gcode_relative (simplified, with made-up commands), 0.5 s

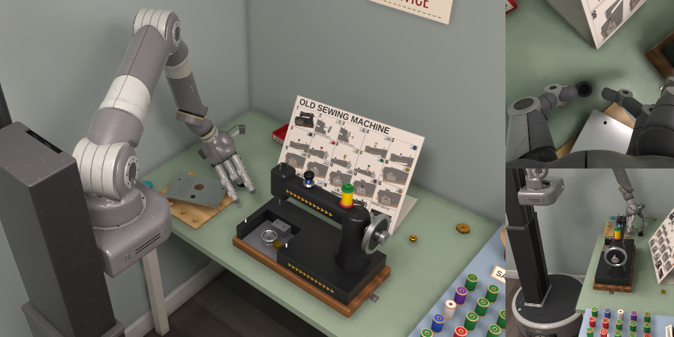R 642 169 52, 36 -35 -86, -66 -75 3, 39, tips 0 -32 158, 30 125 157, 0 30 160, -30 123 159. Base. Camera -494 -939 1321, 57 54 -62, 67 -74 -2

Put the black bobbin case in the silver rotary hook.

G91 G1 X5.1 Y4.7 Z-4.2 A0.0 B-0.1 C0.2 S39.4
